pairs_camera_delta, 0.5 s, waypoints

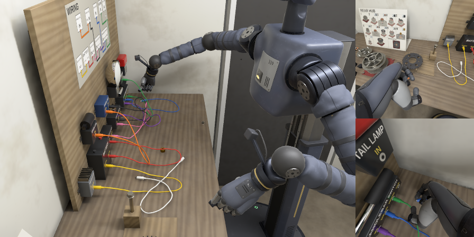R -222 -149 1654, -46 88 9, 0 -10 100, 11, tips 17 28 107, 17 66 108, 6 43 74, -10 41 66, -21 39 59. L 127 219 792, -15 46 87, 84 -40 36, 10, tips 18 -29 107, 17 -65 108, 7 -43 74, -10 -40 66, -21 -39 59. Base. Camera 781, 1 -86 -51

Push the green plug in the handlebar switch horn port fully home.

R: position x=-16 y=+8 z=+4 rotation rx=+0.0 ry=+0.0 rz=+0.0 grip=+1 thumb thumb_x=+0 thumb_y=+0 thumb_z=+0 index index_x=+0 index_y=-1 index_z=+0 middle middle_x=+0 middle_y=+0 middle_z=-1 ring ring_x=+0 ring_y=+0 ring_z=+0 little little_x=+0 little_y=+0 little_z=+0 | L: position x=+0 y=+0 z=+0 grip=-1 thumb thumb_x=+0 thumb_y=+0 thumb_z=+0 index index_x=+0 index_y=-1 index_z=+0 middle middle_x=+0 middle_y=+0 middle_z=+0 ring ring_x=+0 ring_y=+0 ring_z=+0 little little_x=+0 little_y=+0 little_z=+0 | base forward=+0 left=+0 turn_left=+0.0
